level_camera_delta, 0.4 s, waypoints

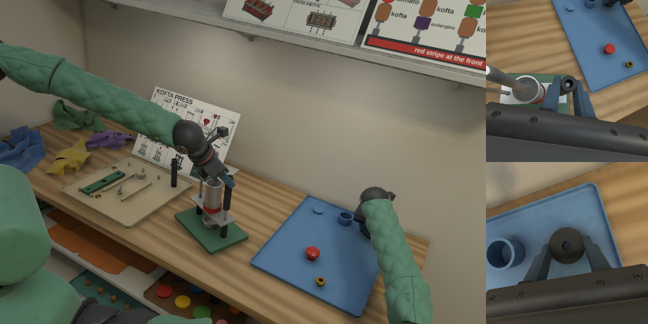R 523 820 1075, 29 87 41, 81 0 -59, 51. L 23 617 993, 57 76 30, 46 0 -89, 21. Base. Camera 843, 5 48 87, 99 -11 0

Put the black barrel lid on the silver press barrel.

R500500500500500500495 L500541500500500500494 B500500500
